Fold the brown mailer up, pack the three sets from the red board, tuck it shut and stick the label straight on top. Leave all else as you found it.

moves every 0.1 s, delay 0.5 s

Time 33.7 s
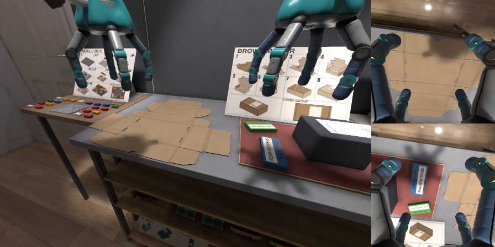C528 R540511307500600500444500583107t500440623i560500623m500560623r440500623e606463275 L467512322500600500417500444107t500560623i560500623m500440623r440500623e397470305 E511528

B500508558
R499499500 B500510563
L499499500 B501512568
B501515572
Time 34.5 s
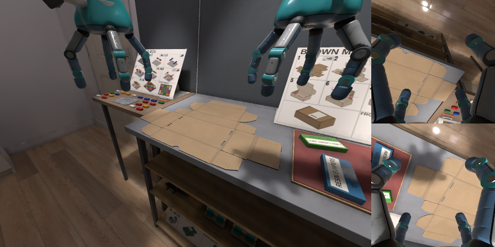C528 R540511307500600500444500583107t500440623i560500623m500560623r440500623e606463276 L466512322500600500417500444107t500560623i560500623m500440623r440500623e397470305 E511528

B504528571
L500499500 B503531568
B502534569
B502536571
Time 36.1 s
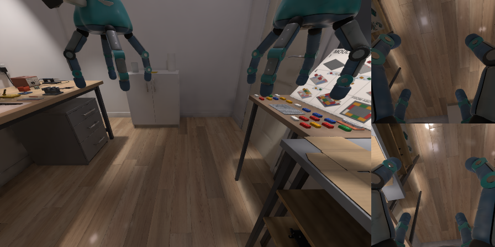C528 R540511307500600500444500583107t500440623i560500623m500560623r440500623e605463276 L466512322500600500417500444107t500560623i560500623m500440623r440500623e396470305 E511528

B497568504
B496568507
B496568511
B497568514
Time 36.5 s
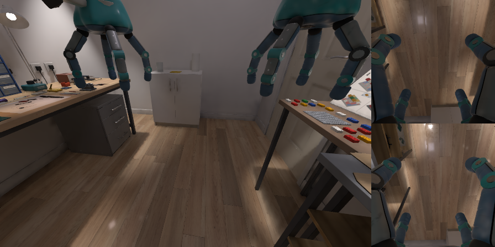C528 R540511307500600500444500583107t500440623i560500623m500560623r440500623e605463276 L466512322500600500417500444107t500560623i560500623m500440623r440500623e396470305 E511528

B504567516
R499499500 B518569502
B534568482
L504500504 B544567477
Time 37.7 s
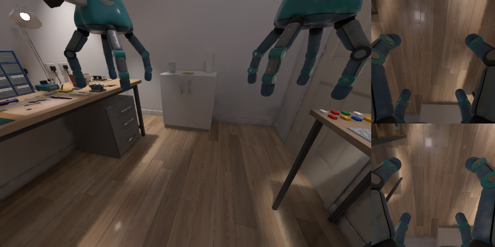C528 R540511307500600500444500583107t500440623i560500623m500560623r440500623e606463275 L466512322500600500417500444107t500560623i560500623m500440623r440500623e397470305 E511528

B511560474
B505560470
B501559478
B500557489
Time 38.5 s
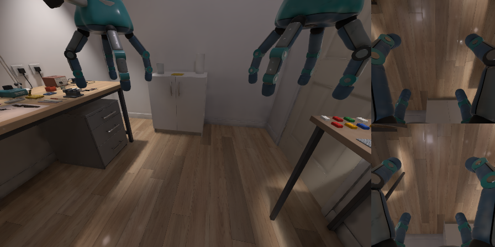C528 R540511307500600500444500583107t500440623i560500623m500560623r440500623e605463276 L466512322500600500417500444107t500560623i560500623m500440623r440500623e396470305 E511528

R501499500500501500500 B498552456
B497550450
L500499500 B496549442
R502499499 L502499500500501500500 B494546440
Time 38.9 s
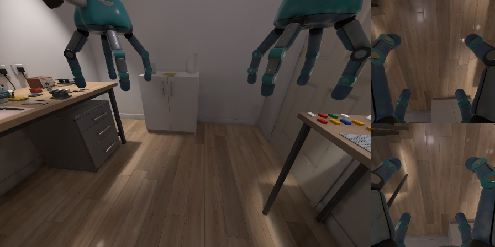C528 R540511307500600500444500583107t500440623i560500623m500560623r440500623e606463276 L466512322500600500417500444107t500560623i560500623m500440623r440500623e397470305 E511528

L501499500 B494543438
B493540442
B494537438
L501499499 B494534435
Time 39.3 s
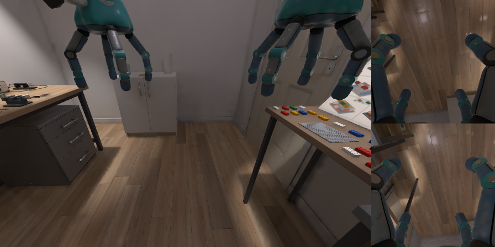C528 R540511307500600500445500583107t500440623i560500623m500560623r440500623e606463276 L467512322500600500417500444107t500560623i560500623m500440623r440500623e397470305 E511528

B495531431
R501499499 B495529427
B496526424
L501499499 B497522422
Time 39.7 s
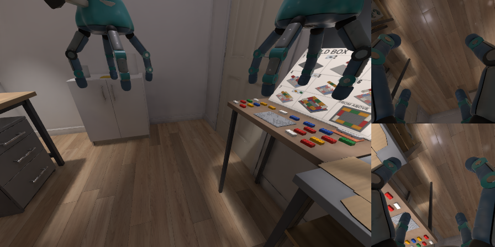C528 R540511307500600500445500583107t500440623i560500623m500560623r440500623e606463276 L467512322500600500417500445107t500560623i560500623m500440623r440500623e397470306 E511528

B497520420
B497517417
B498514420
B500510421
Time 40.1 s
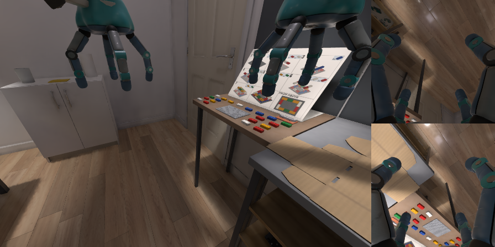C528 R541511307500600500444500583107t500440623i560500623m500560623r440500623e606463275 L467512322500600500417500445107t500560623i560500623m500440623r440500623e397470306 E511528

R500499500 L500499500 B501508418
R501499500 B501506417
B501503422
B502500430
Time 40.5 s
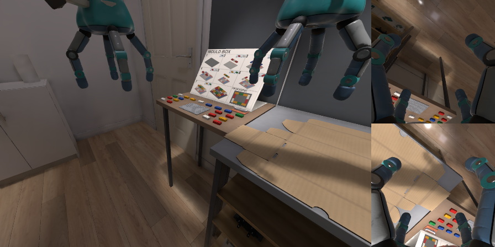C528 R541511307500600500444500583107t500440623i560500623m500560623r440500623e606463276 L467512322500600500417500445107t500560623i560500623m500440623r440500623e397470306 E511528

B502498432
B502495435
B502493441
B502491449
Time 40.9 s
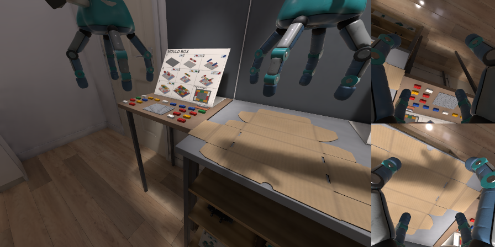C528 R541511307500600500444500583107t500440623i560500623m500560623r440500623e606463275 L467512322500600500417500445107t500560623i560500623m500440623r440500623e397470306 E511528

B502489454
B501487461
B500485469
B500484474
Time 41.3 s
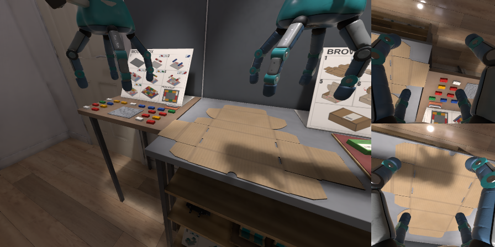C528 R541511307500600500444500583107t500440623i560500623m500560623r440500623e605463278 L467512322500600500417500445107t500560623i560500623m500440623r440500623e395470303 E511528

R499498499 B499483479
B499482487
B499481489
L499498498
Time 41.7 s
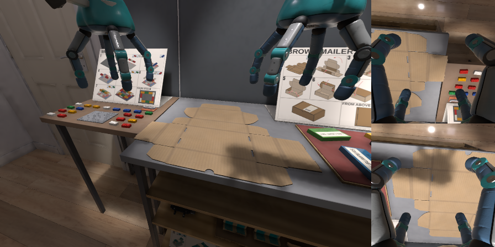C528 R541511307500600500444500583107t500440623i560500623m500560623r440500623e606463275 L467512322500600500417500445107t500560623i560500623m500440623r440500623e397470305 E511528

hold
hold
L500499500500499500500
hold
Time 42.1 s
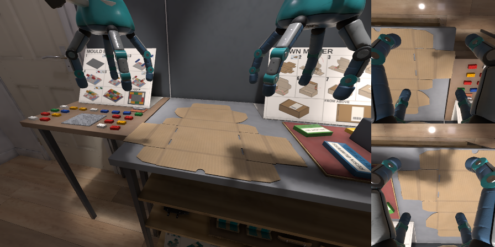C528 R541511307500600500444500583107t500440623i560500623m500560623r440500623e606463275 L467512321500600500417500445107t500560623i560500623m500440623r440500623e397470305 E511528

hold
hold
hold
hold
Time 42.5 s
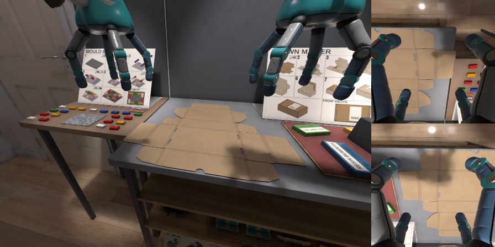C528 R541511307500600500444500583107t500440623i560500623m500560623r440500623e606463275 L467512322500600500417500444107t500560623i560500623m500440623r440500623e397470305 E511528

B504500499
B515500497
B528500493
B536500496
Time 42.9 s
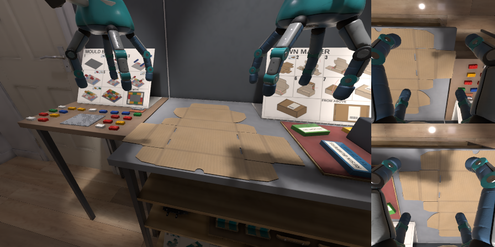C528 R541511307500600500444500583107t500440623i560500623m500560623r440500623e606463275 L467512322500600500417500444107t500560623i560500623m500440623r440500623e397470305 E511528

B533501504
B520501505
hold
hold
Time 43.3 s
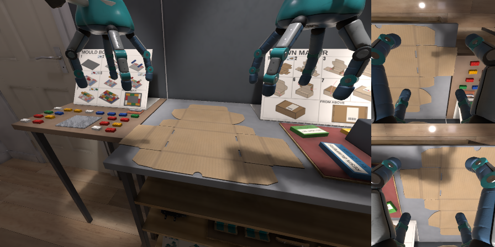C528 R541511307500600500445500583107t500440623i560500623m500560623r440500623e606463276 L467512322500600500417500444107t500560623i560500623m500440623r440500623e397470306 E511528

hold
hold
hold
hold
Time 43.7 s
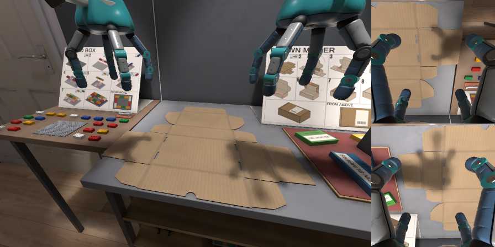C528 R541511307500600500444500583107t500440623i560500623m500560623r440500623e606463275 L467512321500600500417500444107t500560623i560500623m500440623r440500623e397470305 E511528

hold
hold
hold
B500500500
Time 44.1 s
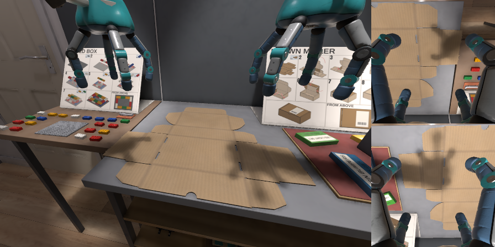C528 R541511307500600500445500583107t500440623i560500623m500560623r440500623e606463275 L467512322500600500417500444107t500560623i560500623m500440623r440500623e397470305 E511528

E492506
E474518
E457529
E456530
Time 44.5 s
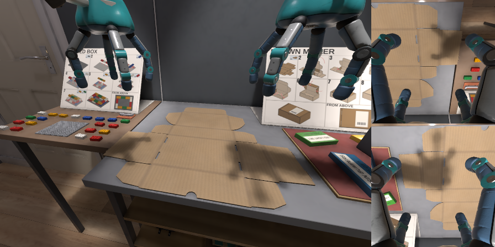C528 R541511307500600500444500583107t500440623i560500623m500560623r440500623e606463275 L467512322500600500417500444107t500560623i560500623m500440623r440500623e397470305 E511528

E470521
hold
hold
hold
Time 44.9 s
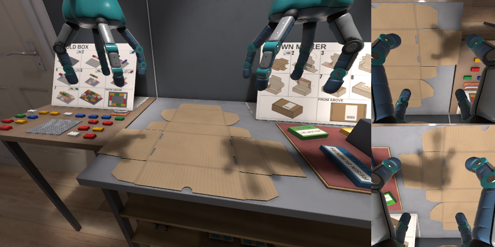C531 R534510310500600500438500578107t500440623i560500623m500560623r440500623e602461284 L459511319500600500422500437107t500560623i560500623m500440623r440500623e391469297 E506531

hold
hold
hold
R488513490503500503500t500507500i493500500m500494500r506500500 L516513506500508500500t500491500i493500500m500506500r506500500
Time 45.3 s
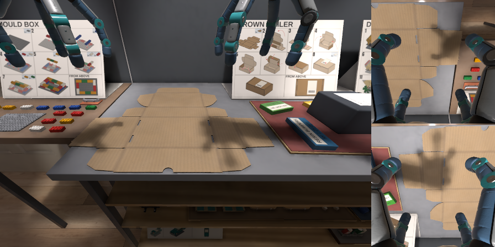C535 R525509314500600500430500571107t500440623i560500623m500560623r440500623e596460295 L450509315500600500429500430107t500560623i560500623m500440623r440500623e385467286 E500535

R476527481506500506500t500512500i488500500m500488500r512500500 L532528512500516500500t500486500i487500500m500511500r512500500
R472534478507499507500t500511500i488500500m500488500r512500500 L539536515500519500500i488500500m500511500r512500500
R472533479508500507500t500507500i488500500m500488500r512500500 L538535515501520500500t500501500i496500500m500503500r504500500
R472533477508500507500i488500500m500488500r512500500 L538534514501520500500t500493500i484500499m500516499r516500499
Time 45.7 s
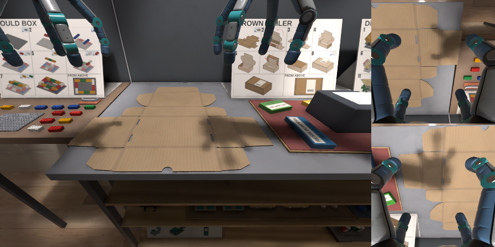C536 R525509314500600500430500571107t500440623i560500623m500560623r440500623e596460295 L450509315500600500429500430107t500560623i560500623m500440623r440500623e385467286 E500536

R472533477508499507500t500503500i488500500m500488500r512500500 L538534514500519500500t500501500i498500500m500503500r503500500
R472533478508499507500t500506500i488500500m500488500r512500500 L539534515500519499500t500500499m500501500
R471533478507500507500t500507500i488500500m500488500r512500500 L539534515501519499500t500502500i501500500m500499500r499500500
R472533477507500508500t500512500i493500500m500493500r507500500 L538534514501519500500t500498500i502500500m500498500r497500500
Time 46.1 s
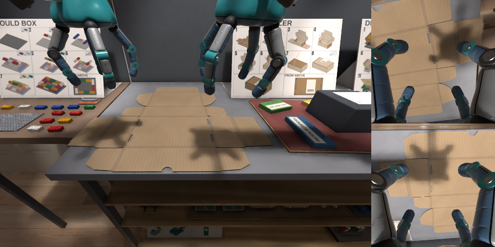C536 R516520307492599508430489570085t500451623i549500623m500549623r451500623e593466296 L463521320500600499415499447085t500548623i549500623m500450623r451500623e394473291 E500536

R474531479507499507500t500512500i495500500m500494500r506500500 L535532513501518500500t500498500r498500500
R484519487505499504500t500512500i496500500m500496500r504500500 L522519508501511499500
R494505495502500502500t500506498i488500497m500488497r512500497 L507505502501504499500
Rt500503500i498500500m500498500r502500500
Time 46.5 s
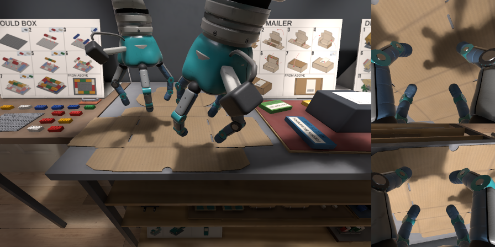C536 R501536297480596520432472568062t500458623i533500623m500534623r466500623e584480298 L482538327500600499403500477080t500548623i545500623m500455623r455500623e416484298 E500536

Rt500507498i491500497m500491497r509500497
Rt500501501i504500501m500504501r496500501
Rm500504501r496500501 L500499500
R500502499 L500503500
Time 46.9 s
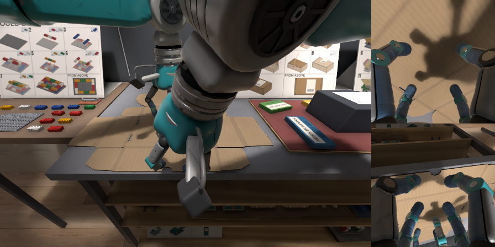C536 R494545291473593526434463565041t500472623i526500623m500526623r474500623e578489297 L492548331500600500400500494079t500546623i546500623m500454623r454500623e427488298 E500536

R501508500t500499500 L500510499
R500513500 L500515499
R500514500 L500517499
R500510499 L500515499
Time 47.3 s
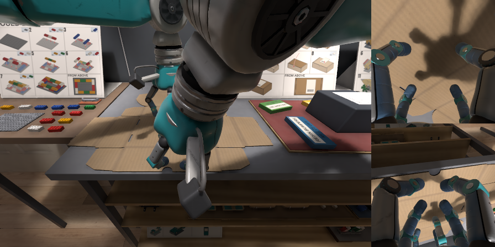C536 R494545291473593526434462565037t500474623i525500622m500525623r475500623e578489297 L491548331500600500400500494079t500546623i546500623m500454623r454500623e427488298 E500536

L500511499
L500507499
L500507499
L500510499
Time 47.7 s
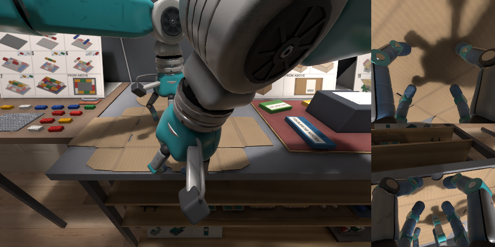C536 R494550292473593526434462565040t500473623i527500623m500527623r473500623e578492296 L491554331500600500400500494079t500546623i546500623m500454623r454500623e428491297 E500536

L500513499
L500515499
Li500500502
Lt500500501
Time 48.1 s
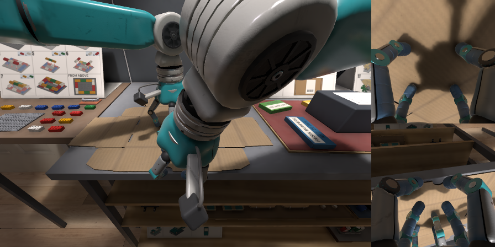C535 R494551292473593526434462565040t500473623i527500623m500527623r473500623e578493296 L492557332501600500400501494079t500546623i546500622m500454623r454500623e428493297 E500536

Lr499500501
L500515499i501500502
Lm500499501
R500500502 Li501500502
R501500504
